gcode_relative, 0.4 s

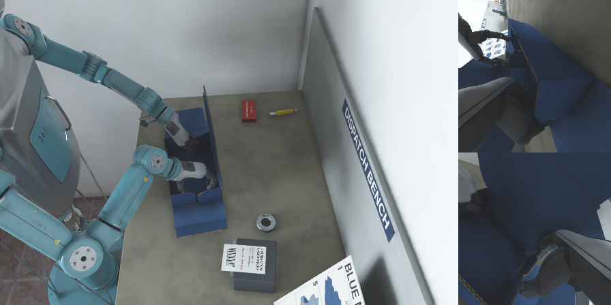R 489 -102 87, 1 1 -100, 99 15 1, 62, tips 15 9 124, 22 86 125, 4 85 125. L 510 113 44, 61 20 -76, -26 96 4, 0, tips 18 -37 106, 20 -51 108, 6 -45 63. Base. Camera 514 -794 1046, 8 64 -76, 99 -16 -3

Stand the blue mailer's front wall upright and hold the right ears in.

T1 G91 G1 X-0.4 Y0.1 Z0.0 A0.0 B0.0 C0.0 S69.1
T1 M100 (thumb) -0.9 -1.7 0.9
T1 M100 (middle) -0.4 1.2 0.1
T2 G91 G1 X0.0 Y0.0 Z0.0 A0.0 B0.0 C0.0 S0.9
T2 M100 (thumb) 0.6 9.2 2.1
T2 M100 (index) -0.9 -9.9 3.1
